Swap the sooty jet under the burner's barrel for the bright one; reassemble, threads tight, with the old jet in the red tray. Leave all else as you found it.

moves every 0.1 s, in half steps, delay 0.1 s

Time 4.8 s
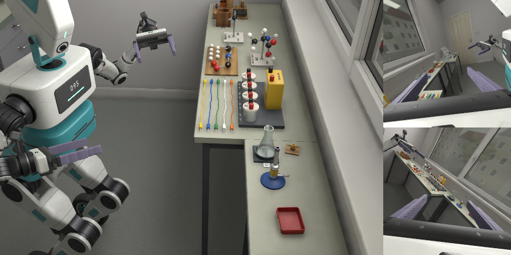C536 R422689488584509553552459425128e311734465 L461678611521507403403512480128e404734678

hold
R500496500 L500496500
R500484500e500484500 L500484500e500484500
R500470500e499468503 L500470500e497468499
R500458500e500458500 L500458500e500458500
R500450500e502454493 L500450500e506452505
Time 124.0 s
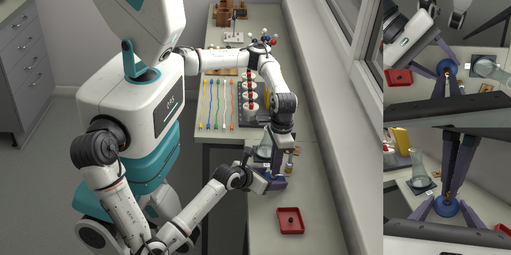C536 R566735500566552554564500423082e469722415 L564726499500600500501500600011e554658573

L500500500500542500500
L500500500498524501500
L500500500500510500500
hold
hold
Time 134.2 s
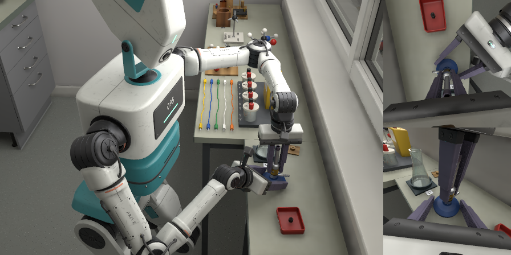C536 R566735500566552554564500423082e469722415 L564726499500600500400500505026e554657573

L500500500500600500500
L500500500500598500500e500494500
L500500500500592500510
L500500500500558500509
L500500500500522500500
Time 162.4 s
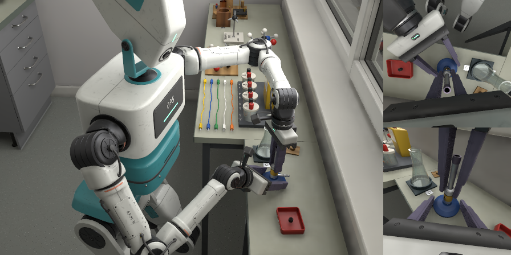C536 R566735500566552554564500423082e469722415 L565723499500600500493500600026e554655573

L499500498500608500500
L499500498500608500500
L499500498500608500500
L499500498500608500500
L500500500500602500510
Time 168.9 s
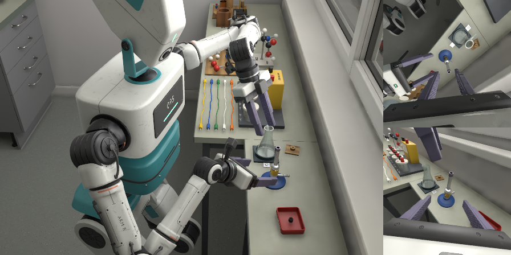C536 R552717488566552554564500423102e463718403 L555688505534592479568492573050e545642591

done
